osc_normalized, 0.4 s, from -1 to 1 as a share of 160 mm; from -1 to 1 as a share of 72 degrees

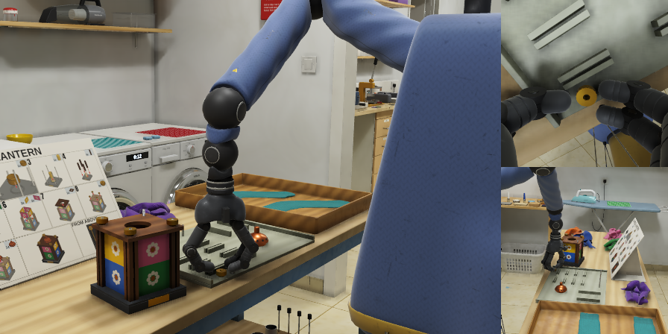R 578 -40 22, -1 -1 -100, -57 -82 1, 27, tips 0 -25 158, 15 23 160, -15 24 160. Camera -242 975 506, 58 -79 -19, -80 -59 2

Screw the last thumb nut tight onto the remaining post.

[0.000, 0.000, 0.000, 0.000, 0.000, 0.000, 0.78, 0.000, 0.025, 0.006, 0.000, -0.035, 0.001, 0.000, -0.039, -0.001]
